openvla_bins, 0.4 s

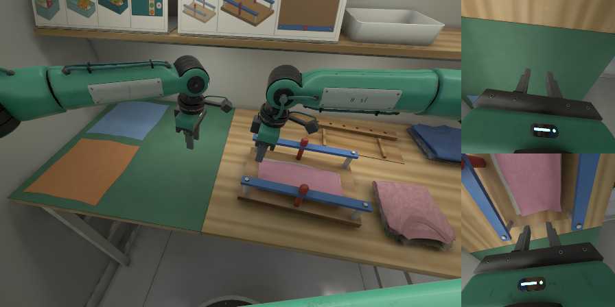R 86 -2 567, -12 66 74, -26 70 -66, 33. L -116 -40 605, -12 66 74, -26 70 -67, 33. Base. Head -6 46. Camera 515, 0 -69 -72

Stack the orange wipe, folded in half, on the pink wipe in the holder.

60 120 141 131 118 138 93 60 121 141 131 118 138 93 128 128 128 128 128
